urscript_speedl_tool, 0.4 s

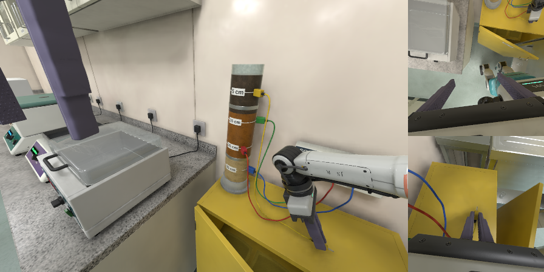R 328 453 265, 40 87 -29, -60 1 -80, 12. L -193 58 173, 0 100 0, 94 0 -33, 128. Base. Camera 488, 0 42 91, 100 0 0

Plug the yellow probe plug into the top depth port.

speedl(in_tool([0.023, -0.016, -0.159, 0.54, -0.01, -0.96]), a=5) # right
rq_move(255) # right
speedl(in_tool([0.000, 0.000, 0.000, 0.00, 0.00, 0.00]), a=5) # left
rq_move(0) # left
set_base([0.000, 0.000, 0.000])
